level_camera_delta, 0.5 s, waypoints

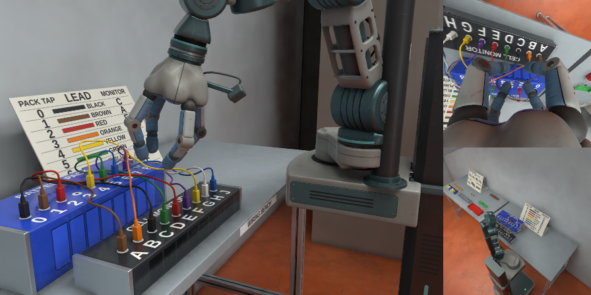R -105 159 654, -29 95 5, -79 -21 -58, 44, tips 0 -32 157, 32 0 158, 0 31 158, -31 0 157. Base. Camera 360, 0 23 97, 100 1 0

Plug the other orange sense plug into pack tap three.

R484445658498444494499t500500500i500500500m500500500r500500500
